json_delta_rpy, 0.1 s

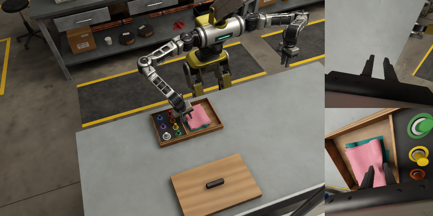R 407 -372 49, 2 34 -94, -6 -94 -34, 26. L 375 269 192, 17 0 -99, -98 2 -17, 26. Base. Camera 1192 -738 1238, -60 17 -78, 36 93 -8

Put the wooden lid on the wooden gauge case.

{"right": {"position": {"x": -0.1, "y": -2.6, "z": 6.0}}}
